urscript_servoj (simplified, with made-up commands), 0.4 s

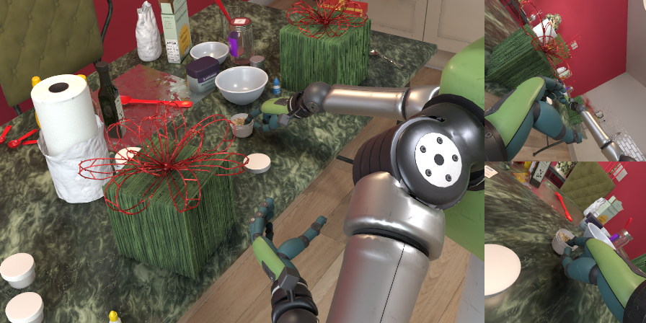R joints 48 4 -41 38 17 -27 18, 768 -88 13, 26 5 -96, 94 21 26, 0, tips 33 78 95, 29 111 121, 6 40 64, -10 37 59, -22 37 55. L joints -45 50 -12 125 41 32 81, 316 189 207, 40 -90 17, -91 -41 0, 86, tips 15 4 125, 21 -97 125, 4 -97 125, -12 -98 122, -27 -94 107. Camera -319 687 932, 68 -43 -60, -57 -82 -6
right: servoj([0.8348, 0.0719, -0.7121, 0.6653, 0.3025, -0.4761, 0.3180])
right: rq_move(255)
right: set_thumb([0.033, 0.078, 0.095])
right: set_index([0.029, 0.111, 0.121])
right: set_middle([0.006, 0.040, 0.064])
right: set_ring([-0.010, 0.037, 0.059])
right: set_little([-0.022, 0.037, 0.055])
left: servoj([-0.7881, 0.8726, -0.2102, 2.1901, 0.7077, 0.5595, 1.4200])
left: rq_move(27)
left: set_thumb([0.015, 0.004, 0.125])
left: set_index([0.021, -0.097, 0.125])
left: set_middle([0.004, -0.097, 0.125])
left: set_ring([-0.012, -0.098, 0.122])
left: set_little([-0.027, -0.094, 0.107])

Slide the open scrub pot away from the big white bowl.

right: servoj([0.7442, 0.1694, -0.7286, 0.8900, 0.2698, -0.5620, 0.3881])
right: set_index([0.029, 0.110, 0.122])
right: set_middle([0.005, 0.040, 0.063])
right: set_little([-0.022, 0.038, 0.055])
left: rq_move(26)
left: set_middle([0.004, -0.098, 0.125])
left: set_little([-0.028, -0.098, 0.105])
